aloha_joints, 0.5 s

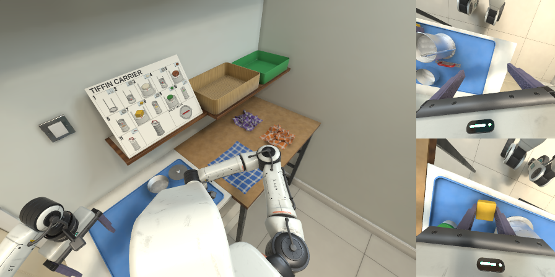R joints 96 46 -104 110 -90 79 -137, 429 -199 26, 0 0 -100, -34 94 0, 50. L joints 112 40 -88 98 -70 103 -92, 441 181 238, 0 -1 -100, -47 88 0, 128. Torso joints 280. Base. Camera 38 -4 900, 59 -43 -69, -62 -78 -5
[1.960, 0.700, -1.538, 1.707, -1.227, 1.801, -1.604, 1.00, 1.670, 0.809, -1.822, 1.919, -1.571, 1.381, -2.383, 0.39, 0.280, 0.000, 0.000, 0.000]

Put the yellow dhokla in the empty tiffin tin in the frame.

[1.959, 0.700, -1.538, 1.707, -1.227, 1.801, -1.604, 1.00, 1.841, 0.815, -1.734, 1.910, -1.387, 1.547, -2.409, 0.38, 0.281, 0.000, 0.000, 0.000]
